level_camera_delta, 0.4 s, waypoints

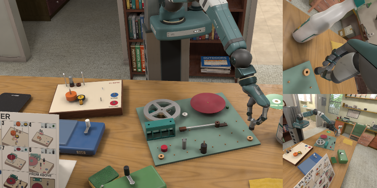R 374 815 966, -21 96 -17, 63 0 -78, 11, tips 15 32 125, 24 57 126, 7 60 126. Base. Camera 924, -4 57 82, 100 6 0

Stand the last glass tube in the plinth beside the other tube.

R500424499500500500489t500510497i499496499m500494498 B500500500
